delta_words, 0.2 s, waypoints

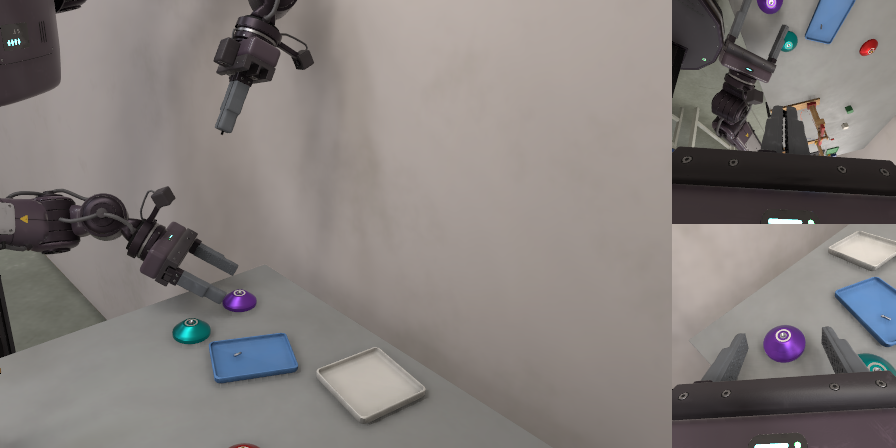R -153 473 801, 89 46 -4, -5 0 -100, 80. L -149 218 823, -28 86 -42, 50 -24 -83, 3. Camera 514, 3 41 91, 100 -6 0

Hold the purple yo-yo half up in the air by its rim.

R right 14 down 14 away 1 tipaway 0 close 12 L right 0 tipaway 0 close 3
